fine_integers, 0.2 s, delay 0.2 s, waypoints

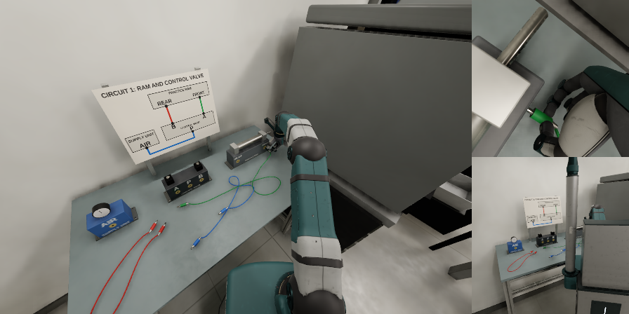R 717 -6 35, -23 52 -82, 44 -70 -56, 1, tips 18 34 107, 21 55 110, 6 45 63. Base. Camera 22 175 658, 72 1 -69, 2 -100 0
71701,-552,3534,-24509,-6796,1124,129,1768,3368,10661,2141,5460,10965,646,4533,6289,0,0,0

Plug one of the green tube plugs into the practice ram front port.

71994,-303,3567,-24511,-6801,1108,0,1931,4471,9910,2205,3883,9816,648,4531,6299,93,0,8
